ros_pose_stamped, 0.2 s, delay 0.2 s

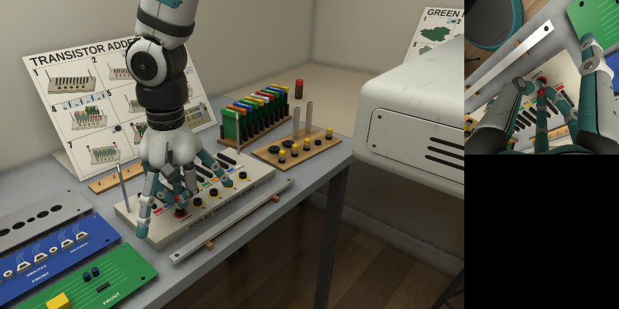R 469 228 64, 0 0 -100, 100 2 0, 9, tips 0 -12 146, 93 -30 144, 7 10 147, -7 10 146, -93 -30 144. Base. Camera 29 490 441, 64 -58 -50, -69 -72 -4
pose: {position: {x: 0.4691, y: 0.2281, z: 0.0636}, orientation: {x: -0.702, y: -0.713, z: 0.001, w: 0.001}}
gripper: {position: 0.0088}
thumb: {thumb_x: 0.0000, thumb_y: -0.0122, thumb_z: 0.1459}
index: {index_x: 0.0934, index_y: -0.0304, index_z: 0.1438}
middle: {middle_x: 0.0074, middle_y: 0.0097, middle_z: 0.1465}
ring: {ring_x: -0.0074, ring_y: 0.0105, ring_z: 0.1458}
little: {little_x: -0.0934, little_y: -0.0304, little_z: 0.1438}
base: {forward: 0.0000, left: 0.0000, turn_left: 0.000}

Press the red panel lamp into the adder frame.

pose: {position: {x: 0.4695, y: 0.2277, z: 0.0539}, orientation: {x: -0.702, y: -0.712, z: 0.001, w: 0.001}}
gripper: {position: 0.0000}
thumb: {thumb_x: 0.0000, thumb_y: 0.0069, thumb_z: 0.1337}
index: {index_x: 0.0933, index_y: -0.0303, index_z: 0.1439}
middle: {middle_x: -0.0037, middle_y: -0.0062, middle_z: 0.1346}
ring: {ring_x: 0.0035, ring_y: -0.0045, ring_z: 0.1340}
little: {little_x: -0.0933, little_y: -0.0303, little_z: 0.1438}
base: {forward: -0.0001, left: 0.0000, turn_left: 0.000}
